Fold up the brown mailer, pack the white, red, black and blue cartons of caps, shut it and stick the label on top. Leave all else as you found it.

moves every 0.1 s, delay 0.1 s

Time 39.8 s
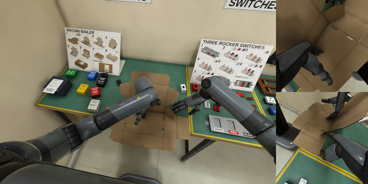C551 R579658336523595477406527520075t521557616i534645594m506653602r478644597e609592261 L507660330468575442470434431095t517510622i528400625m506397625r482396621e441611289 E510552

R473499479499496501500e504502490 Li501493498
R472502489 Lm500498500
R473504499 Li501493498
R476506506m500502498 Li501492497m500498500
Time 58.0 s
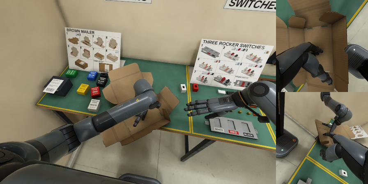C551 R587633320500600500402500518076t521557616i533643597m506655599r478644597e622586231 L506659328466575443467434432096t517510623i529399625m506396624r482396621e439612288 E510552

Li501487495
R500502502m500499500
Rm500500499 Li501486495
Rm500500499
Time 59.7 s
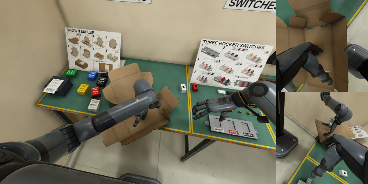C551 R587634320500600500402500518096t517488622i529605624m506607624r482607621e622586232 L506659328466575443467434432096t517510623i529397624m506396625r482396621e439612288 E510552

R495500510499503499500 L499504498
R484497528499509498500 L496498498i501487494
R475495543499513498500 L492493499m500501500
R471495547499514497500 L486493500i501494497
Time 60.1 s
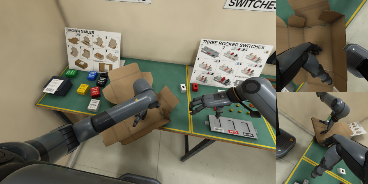C551 R582633327502600499403502526096t517487622i529604624m506607624r482607621e621587236 L504658327465574442467433433096t517510623i530388620m506394624r482396621e438612288 E510552

R469494547499515497500 L482496500i499506503
R469493545499515497500 L482501499i499510505
R470493545500515497500 L487505499i499510505
R471495546500515497500 L492510499
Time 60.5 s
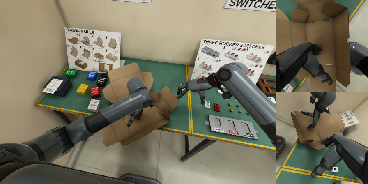C551 R568630350506600495413507549096t517487622i529604624m506607624r482607621e612590258 L497658326465573442468432434096t517510623i529393623m506395624r482396621e433612285 E510552

R471499545500513497500 L496510500
R471506542500509498500
R472516537500505499500
R476526529
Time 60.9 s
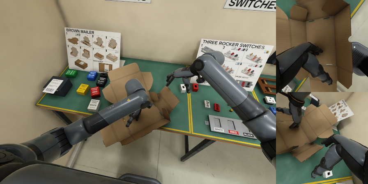C551 R556632367508599493421511560096t517487622i529604624m506607624r482607621e600590274 L496659327465574443467433434096t517510623i529398625m506396624r482396621e432612285 E510552

R482533520
R490538511501499500500 Li500498499
R497538504 Li500497499
R500536499
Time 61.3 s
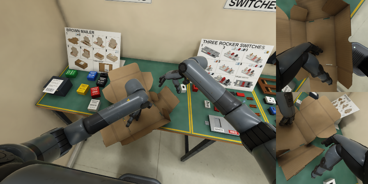C551 R551645373508599493421511560096t517487622i529604624m506607624r482607621e593592279 L496659327466574443466433433096t517510623i529398625m506396624r482396621e432612285 E510552

R503528494
R505518489500501500500 Li500496499
R509509484500504500500
R512503479500507500500i500502499 L498504499
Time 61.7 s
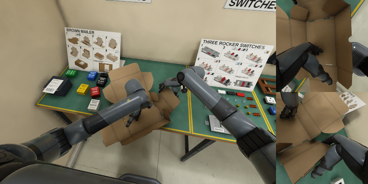C551 R553655370508599493422510561096t517487622i529605624m506607624r482607621e592596276 L496659327466574443466433434096t517510623i529399625m506396624r482396621e432612285 E510552

R514501476500510500500 Li501494498
R514501475500511500500
R513501474500512500500 Li501492497
R511501473499512500500i500503499 Li501491497
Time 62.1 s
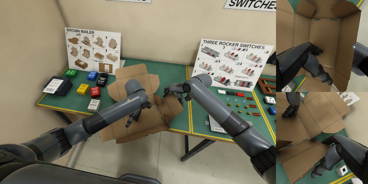C551 R558655360507600493432510572096t517487622i529604624m506607624r482607621e599600264 L496659327465574442467433434095t517510623i528400626m506397624r482396621e432612285 E510552

R510500473499512500500 Li501490496
R509500473500512499500i500503499 Lm500498500
R507501473500512499500 Li501489496
R505501474499511500500 Li501488496
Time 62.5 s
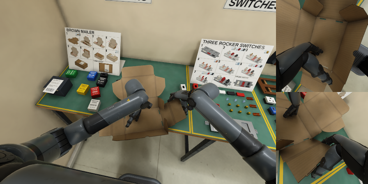C551 R563655346506600492449510585096t517487622i529609622m506607624r482607621e605604246 L496659327465574442467433434095t517510623i528400625m506397624r482396621e432612285 E510552

R504500477499510500500 Li501488495m500497500
R503500479499509500500i500498501 Li501488495
R502501480500508500500i500497501
R501501480500508500500 Li501489496
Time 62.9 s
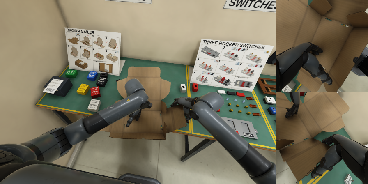C551 R564655337504599491460510591096t517487622i529609622m506607624r482607621e606605238 L496659327465574442466433434096t517510623i529398624m506396624r482396621e432612285 E510552

R501501485499506500500i500496501 Lm500498501
R500500493499503500500i500496501
Ri499495502
Ri499494502 Li501490496m500498500
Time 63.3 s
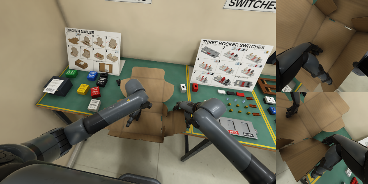C551 R564655332503599490467510594096t517487622i529607623m506607624r482607621e605606231 L496659327465574443466433434096t517510623i529397624m506396625r482396621e432612285 E510552

R500501501i499494502 Li501491497
Ri500497501 Li501493497m500497499
Li501494498
Li500496498
Li500497499
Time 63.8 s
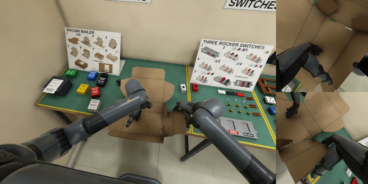C551 R564655332503599490467510594096t517487622i529605624m506607624r482607621e605606231 L496659327465574443466433434096t517510623i529398624m506397625r482396621e432612285 E510552

Li500499500m500496499
Li500501501
Li500503501
Ri500499500 Li500504501
Li499505501m500495499
Ri500502499 Li500502501
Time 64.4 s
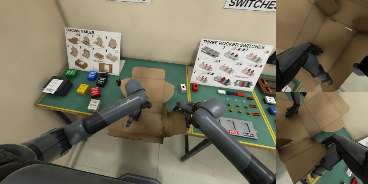C551 R564656332503599490467510594096t517487622i529603624m506607624r482607621e605606231 L496659327465574442467433434094t517510623i528401625m506397624r482396621e432612285 E510552

Ri500502500 Li500496500
R500498503i500501500 Li501494499m500494500
R501492511i500501500 Li501494499m500494500
R502484516 Li501494498m500494500
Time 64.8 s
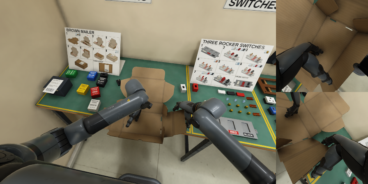C551 R564655332503599490467510594096t517487622i529605624m506607624r482607621e605606231 L496659327465574442467433434094t517510623i528401626m506397624r482396621e432612285 E510552

R502473513 Li501494498
R501464506 Li501494498
R498459498499498499500 Li501493498
R496461491497495498500 Li501492497m500493499
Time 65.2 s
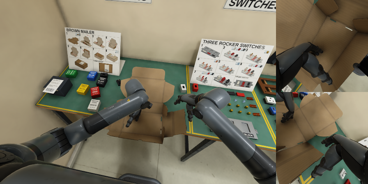C551 R565644337503599490467510594096t517487622i529606623m506607624r482607621e607604237 L496659327465574442467433434095t517510623i528400625m506397625r482396621e432612285 E510552

R494465481494492497500 Li501492497
R492470473491490496500 Li501492497
R490473467490487496500 Li501492497
R491478470491488496500 Li501491497
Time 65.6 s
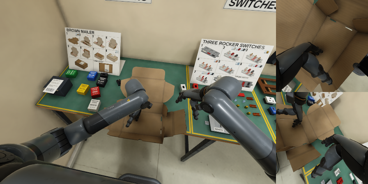C551 R563629329509598483458519589096t517487622i529606623m506607624r482607621e612599240 L496659327465574442467433434096t517510623i529399625m506396624r482396621e432612285 E510552

R495489484
R498498497497498499500 Li501491497m500494500
hold
Li501491497
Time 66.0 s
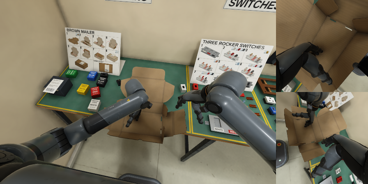C551 R560622320515596477450527582096t517487622i529606623m506607624r482607621e614596241 L496659327465574443467433434096t517510623i529398625m506395625r482396621e432612285 E510552

R500501501
Lm500494499
hold
R499500501
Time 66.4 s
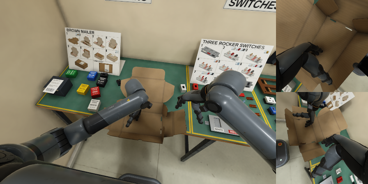C551 R560623320515596476449528582096t517487622i529606623m506607624r482607621e614596242 L496659327465574443467433434096t517510623i529397624m506396625r482396621e432612285 E510552

hold
Li501491496
hold
hold
Li500495499
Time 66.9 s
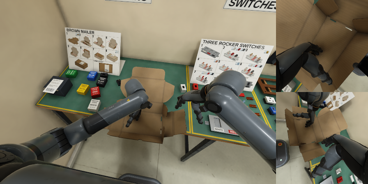C551 R560622320515596476449528582096t517487622i529606623m506607624r482607621e614596241 L496659327465574443467433434096t517510623i529396623m506396625r482396621e432612285 E510552

Li500497500
Li500499500m500494498
Li500497498
hold
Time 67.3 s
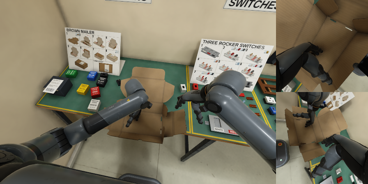C551 R560622320515596476449528582096t517487622i529606623m506607624r482607621e614596241 L496659327465574443467433433096t517510623i529398625m506396624r482396621e432612285 E510552

Li500498499m500495499
R500500501 Li500499500
Li500501501
Li500503501
Li500504501m500495500
Li499505501
Li500500501
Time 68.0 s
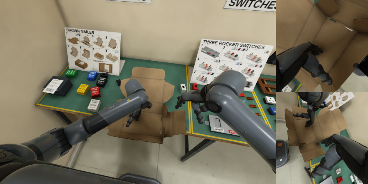C551 R560622320515596476449528582096t517487622i529606623m506607624r482607621e614596241 L496659327465574443467433433095t517510623i528401625m506396624r482396621e432612285 E510552

Li500497500
Li501495499
Li500496499
Li500496499
Li500496498m500495500
Li500495498
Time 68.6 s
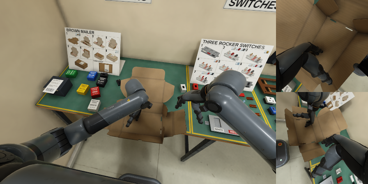C551 R560622320515596476449528582096t517487622i529606623m506607624r482607621e614596241 L496659327465574443467433433096t517510623i529399625m506396624r482396621e432612285 E510552

hold
Li500497499m500495500
hold
Li500496499
Li500497499
Li500496499
Li501495498
hold
Li500496498m500496500
Li500499500
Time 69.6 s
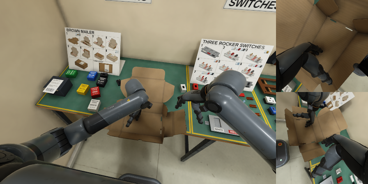C551 R560622320515596476449528582096t517487622i529606623m506607624r482607621e614596241 L496659327465574443467433433096t517510623i529398624m506396625r482396621e432612285 E510552

Li500501501
Li500503501
hold
hold
Li500497500
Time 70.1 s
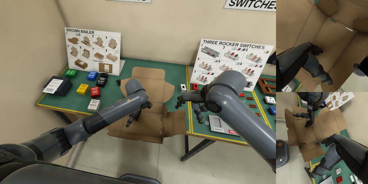C551 R560622320515596476449528582096t517487622i529606623m506607624r482607621e614596241 L496659327465574443467433433095t517510623i528401625m506396625r482396621e432612285 E510552

hold
Li500497500m500495500
Li500497499
Li500497499
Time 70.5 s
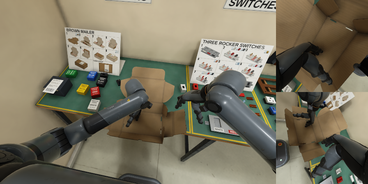C551 R560622320515596476449528582096t517487622i529606623m506607624r482607621e614596241 L496659327465574443467433433096t517510623i529399625m506396625r482396621e432612285 E510552

Li500497499
hold
hold
Li500496499
hold
hold
Li500496499m500495499
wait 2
Li500495498
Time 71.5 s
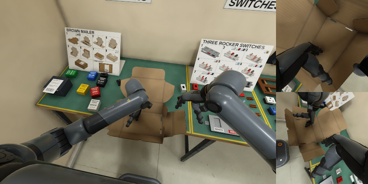C551 R560622320515596476449528582096t517487622i529606623m506607624r482607621e614596241 L496659327465574443467433433096t517510623i529398625m506396624r482396621e432612285 E510552

hold
hold
hold
Li501494498
hold
Li501493498
Lm500496500
hold
hold
hold
Lm500497500
Li501493497
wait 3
Li501492497
hold
Lm500497500
hold
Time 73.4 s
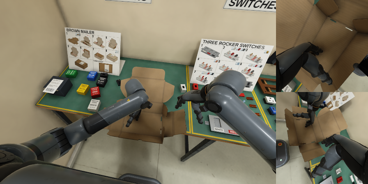C551 R560622320515596476449528582096t517487622i529606623m506607624r482607621e614596241 L496659327465574443467433433096t517510623i529397624m506395625r482396621e432612285 E510552

hold
Lm500498500
hold
hold
hold
hold
Lm500499500
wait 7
Lm500499500
Lm500499500
Li501492497m499500500
hold
hold
hold
hold
hold
Lm500501500
hold
hold
hold
hold
hold
R487501500497503498500t500502501i500497501m500497501r500497500 L497492499500501500500t500501500i501492497m500499500r500499500
R475501499494507497500 L494478499502502499500t500503499i501489496m500497500r500497500
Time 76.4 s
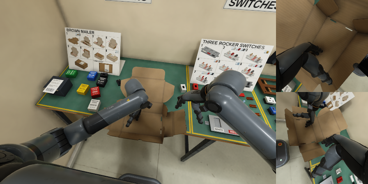C551 R558623320515595474451530582096t517488622i529605624m506606624r482606621e613596243 L495658327465575443466434433096t517510623i529392623m506396625r482396621e431612284 E510552

R469500499492508496500m500498500 L491467500505504495500i500498499
R469501498492507496500 L487465499508506492500i500504502
R467503499492508496500e483501533 L481470499510509491500
R466506502491509496500e485493538 L476479501509511491500i500503501
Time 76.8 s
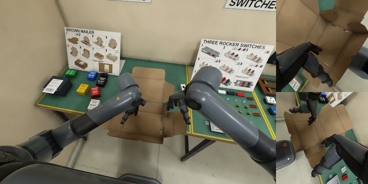C551 R545623319517591461463542583096t517490623i529603624m506604624r482604621e606598256 L490644327469584455453446430096t517513622i529393623m506393625r482393621e422610280 E510552

R464509506489511496500e484487542 L471489503508513492500
R461513508488512496500e480485543 L467496505507515493500
R462519509489512496500e479482540 L465499506507515493500
R465525510490511496500e476487534 L464499505507515493500
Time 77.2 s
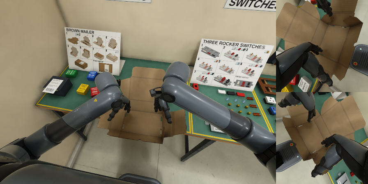C552 R530627321515583446478556580096t517489623i529603624m506604624r482604621e600594270 L479641329472591470436459435096t517513622i529394623m506393625r482393621e410607274 E510552

R471533509492510496500e472498523 L464500504507516493500
R478540507494508496500 L465502506506516494500
R487545504496505497500 L464505509504517495500
R493546502497502499500 L463508511503518496500
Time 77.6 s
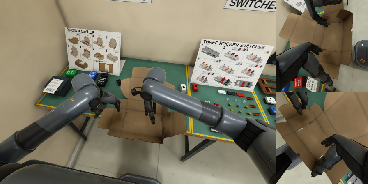C551 R519642325512574434493567574096t517489623i529603624m506604624r482604621e589592282 L464642332476596485418472450096t517513622i529394623m506393625r482393621e398600263 E510552

R498539500499501500500 L464510513502518496500
R500530499 L465510516501517497500
R502524497 L469510522501516498500
R501518497 L474510530500516500500
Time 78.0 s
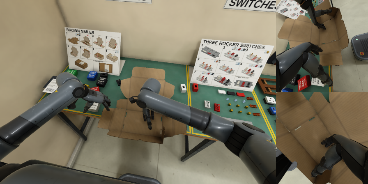C551 R518658325512573432494568573096t517489623i529603624m506604624r482604621e584596281 L448646339479598494407478472096t517513622i529394623m506393625r482393621e391593261 E510552

R501512497 L481510541500514502500
Ri501505498 L486509545500512503500
Ri501507498m500503500 L493506531500507502500
R502509495i501509497m500504500 L498502512
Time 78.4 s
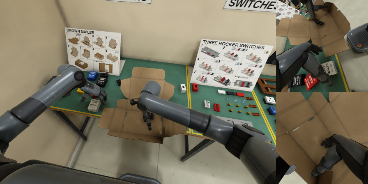C551 R518660326511576435494565575093t517489623i528597626m506601625r482604621e584597280 L441650356476597498403476491096t517513622i529394623m506393625r482393621e395592275 E510552

Rm500506500 L500500501500500500500
Ri501513496 L500499499
Ri501514495m500506500
Ri502514495m500507500
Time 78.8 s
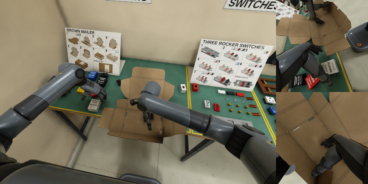C551 R518660326511576436494565576093t517490623i528597626m506602624r482604621e584597280 L440650357476597498403476492096t517513622i529394623m506393625r482393621e396592278 E510552

Ri502515494
Ri502516494m500507500 L500501502
Ri502517493m500508500 L500502503
Ri502518493
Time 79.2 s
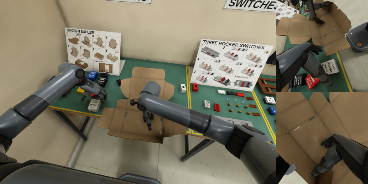C551 R518659326511576436494565576094t517490623i528598626m506602624r482604621e584597280 L440650357476597498403476491096t517513622i529394623m506393625r482393621e396592278 E510552

Ri502519492m500508500
Ri502519492 L500501502
Ri502520492m500508500
Rm500508500 Lt505497501i500498499m500499500
Ri502520491 Lt534476502i501487494m500492499r500497499
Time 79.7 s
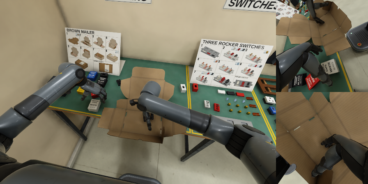C551 R518659326511576436494565576096t517490623i528600625m506603624r482604621e584597280 L440651358476597498403476491096t517513622i529394623m506393625r482393621e396592278 E510552

Lt557447490i503477487m500479494r499487495
Ri502519492m500509499 Lt553421470i503472481m500469488r497474487
Ri502518493 Lt516412454i503477481m500470485r497472482
Lt484432461m500479487r498477482
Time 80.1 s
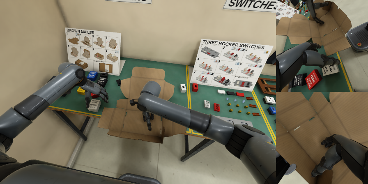C551 R518659326511576436494565576096t517489623i529601624m506603625r482604621e584597280 L440651358476597498403476491076t575465613i532372611m506372619r481379616e396592278 E510552

Li501494493m500487489r499488489
Ri502518492 Lt485488495i500496495m500492492r499494494
Lt493496499m500496495
Ri502517492 L500509512497500501500t499499499i500497497
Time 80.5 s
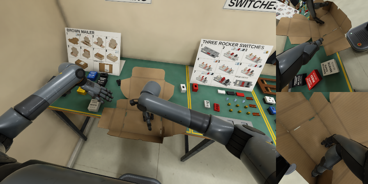C551 R518659326511576436494565576096t517489623i529601625m506604625r482604621e584597280 L440651358476597498403476491028t561398575i533360600m506349603r478356598e396592278 E510552

Ri502517492 L501523529491500502500i500498497
L507531537488500502500i500498497
Ri502516492 L515529533490501502500t499500500i500500499
L520519518493504502500
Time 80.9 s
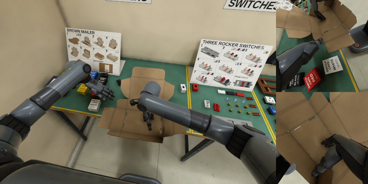C551 R518659326511576436494565576096t517489623i529602625m506604624r482604621e584597280 L441658366474596488404473494029t560397574i533357596m506347601r478355597e406593291 E510552

Ri502518491 L521507500496506501500t498500500
Ri502519491 L517497486498507499500
Ri502519491 L511490476499508498500i500501501
Ri502519491m500509499 L507487471500508498500
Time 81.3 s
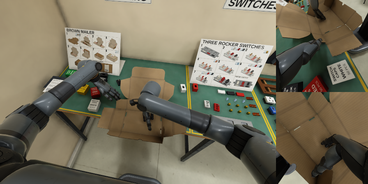C551 R518659326511576436493565576096t517489623i529602625m506604625r482604621e584597280 L449662367471594483404471504028t558397574i533358596m506347601r478355597e414594297 E510552

L507488468500507499500t499499500i500499500
Ri502520490 L510491469499506499500
L515497473499504499500t500500501i500499499
Rm500509499 L519503480t501500500i500501501
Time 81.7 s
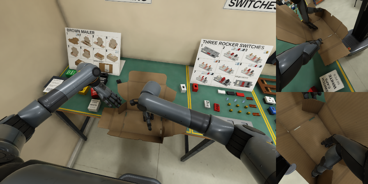C551 R518659326511576436494565576096t517489623i529602625m506604625r482604621e584597280 L453656353472595487405473514028t557397574i533358597m506347601r478355597e406595288 E510552

Ri502520490 L523507488499501500500i500501501
L525509496i500499499m500499500
L523509503m500499500
Ri502521490 L520509505m500501500r500499498
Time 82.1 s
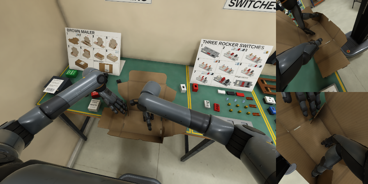C551 R518659326511576436494565576096t517489623i529602625m506604624r482604621e584597280 L462658346471595487405473515028t559397574i533358598m506347601r478357599e406598286 E510552

L513507506i500500499
L501504503501501499500i500500499m500500499r500498498
Ri502520490 L486501497503500498500i500500499m500501500r500498498
L471499490505500498500m500501500r500498498
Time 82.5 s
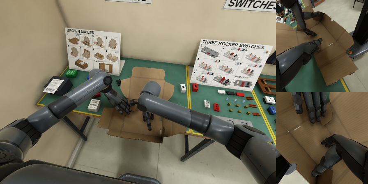C551 R517659325511576436493565576096t517489623i529603624m506605625r482604621e584597280 L466660346472595488405474516026t559397574i533357596m506350605r478356597e407599285 E510552

L459498484507500497500m500496495r500499498
L453498482508500496500i500500501r500501500
L452498481508500496500r500501501
Ri502520489 L463498486506500497500
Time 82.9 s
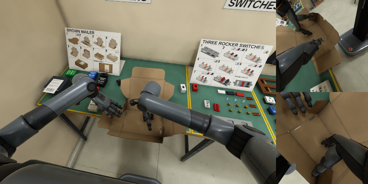C551 R518659326511576436494565576096t517489623i529603624m506605624r482604621e584597280 L451658340477597498403477513026t559397574i533357596m506351606r478355596e396595273 E510552

L482500495m500501500
Rm500507499
Rm500507500 Lm500497495
Rm500507500
